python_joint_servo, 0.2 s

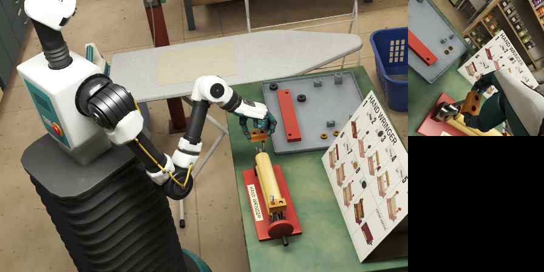R joints 10 12 131 -20 -110 22, 378 -357 192, -4 -19 -98, 81 -58 8, 45, tips 15 14 124, 24 73 125, 6 73 125, -10 43 56, -22 42 51. Torso joints 445. Base. Camera -482 -1218 1291, 45 60 -66, 71 -69 -14
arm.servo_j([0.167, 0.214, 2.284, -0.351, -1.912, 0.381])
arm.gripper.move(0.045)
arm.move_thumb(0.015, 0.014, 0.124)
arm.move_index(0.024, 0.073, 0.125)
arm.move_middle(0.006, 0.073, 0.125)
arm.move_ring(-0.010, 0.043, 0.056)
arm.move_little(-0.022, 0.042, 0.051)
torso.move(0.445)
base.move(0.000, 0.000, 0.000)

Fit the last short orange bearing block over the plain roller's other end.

arm.servo_j([0.150, 0.211, 2.277, -0.352, -1.890, 0.390])
arm.gripper.move(0.030)
arm.move_thumb(0.016, 0.036, 0.120)
arm.move_index(0.023, 0.063, 0.123)
arm.move_middle(0.006, 0.062, 0.122)
arm.move_ring(-0.011, 0.043, 0.055)
